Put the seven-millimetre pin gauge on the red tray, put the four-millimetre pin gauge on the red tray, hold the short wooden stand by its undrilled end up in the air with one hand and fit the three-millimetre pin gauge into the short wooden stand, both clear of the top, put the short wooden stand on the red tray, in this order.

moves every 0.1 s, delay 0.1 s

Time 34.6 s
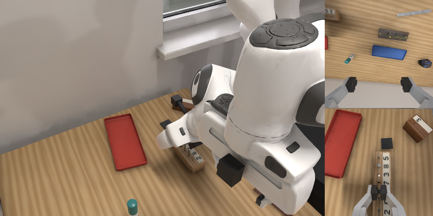C540 R512662414470581550586500552006e572538462 L533608329500600500562500421080e653550335

R475494499486501491500
R473503498484501491500
R472508498483502491500
R471508498483502491500
R471507497483501491500
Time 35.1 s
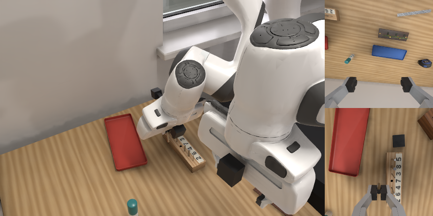C540 R499659413484595528587500550006e571538466 L533608329500600500562500421080e653550335

R472507497483501491500
R472507498483502492500
R472507498483502492500
R472507498482501491500
R472507497482501491500
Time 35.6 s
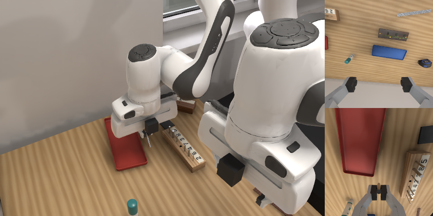C540 R483663411503600494588500548006e557542467 L533608329500600500562500421080e653550335

R472506497483502491500
R473507497484502491500
R475513498485501492500e468518511
R480520499487501494500
R489521499492501496500
